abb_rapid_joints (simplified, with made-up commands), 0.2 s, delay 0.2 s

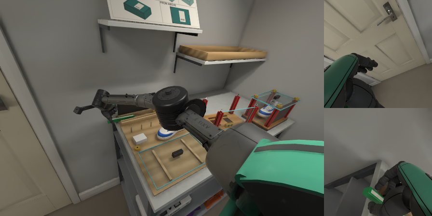R joints 94 21 -109 43 60 -55 53, 733 -277 30, -3 -25 -97, 96 -28 4, 14, tips 15 26 124, 15 67 125, 6 43 74, -10 40 66, -22 39 60. L joints 90 67 -38 116 79 -106 40, 445 286 370, 0 1 -100, -100 0 0, 96, tips 15 12 123, 21 -106 124, 4 -106 125, -13 -107 122, -28 -104 102. Torso joints 237. Base. Head -42 26. Camera 129 -61 492, 61 -60 -52, -66 -75 9
T_ROB_R: MoveAbsJ [93.6,21.0,-108.8,43.5,60.3,-54.9,52.5], v10, fine, tool0;
T_ROB_R: g_MoveTo 14.4;
T_ROB_R: Set_thumb [14.6,25.7,124.3];
T_ROB_R: Set_index [15.4,66.9,125.0];
T_ROB_R: Set_middle [6.3,43.4,74.0];
T_ROB_R: Set_ring [-9.9,40.1,66.0];
T_ROB_R: Set_little [-21.7,39.2,59.7];
T_ROB_L: MoveAbsJ [90.2,66.6,-37.9,115.9,79.2,-106.1,40.0], v10, fine, tool0;
T_ROB_L: g_MoveTo 96.0;
T_ROB_L: Set_thumb [15.1,12.0,123.1];
T_ROB_L: Set_index [21.1,-105.7,124.2];
T_ROB_L: Set_middle [4.0,-106.2,125.3];
T_ROB_L: Set_ring [-12.5,-106.9,121.5];
T_ROB_L: Set_little [-28.1,-104.4,102.2];
Set_torso [237.5];
Set_base [0.0,0.0,0.0];
Set_head [-41.7,25.9];

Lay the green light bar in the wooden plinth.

T_ROB_R: MoveAbsJ [93.5,20.9,-108.8,43.3,60.3,-54.8,52.5], v10, fine, tool0;
T_ROB_R: g_MoveTo 6.2;
T_ROB_R: Set_thumb [14.7,32.3,124.4];
T_ROB_R: Set_index [15.4,62.9,125.0];
T_ROB_R: Set_middle [6.3,43.3,74.1];
T_ROB_R: Set_little [-21.5,39.2,59.8];
